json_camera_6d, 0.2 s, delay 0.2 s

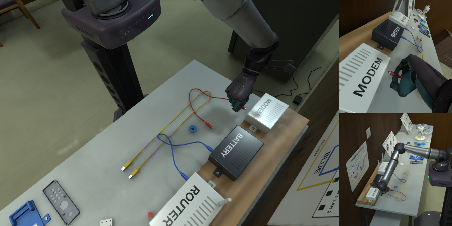R 273 -19 665, 19 62 76, -73 61 -32, 0, tips 18 36 106, 19 55 108, 7 45 62, -10 43 56, -22 42 51. Base. Camera 621, -7 -53 -85
{"arm": {"position": [0.273, -0.019, 0.665], "rotation": [0.658, 0.495, -0.567, -0.729, 0.606, -0.318], "gripper": 0.000, "thumb": [0.018, 0.036, 0.106], "index": [0.019, 0.055, 0.108], "middle": [0.007, 0.045, 0.062], "ring": [-0.010, 0.043, 0.056], "little": [-0.022, 0.042, 0.051]}, "base": [0.000, 0.000, 0.000]}

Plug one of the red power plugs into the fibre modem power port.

{"arm": {"position": [0.281, -0.013, 0.659], "rotation": [0.632, 0.510, -0.584, -0.753, 0.583, -0.306], "gripper": 0.000, "thumb": [0.020, 0.049, 0.098], "index": [0.022, 0.042, 0.099], "middle": [0.007, 0.045, 0.062], "ring": [-0.011, 0.044, 0.055], "little": [-0.021, 0.041, 0.051]}, "base": [0.000, 0.000, 0.000]}
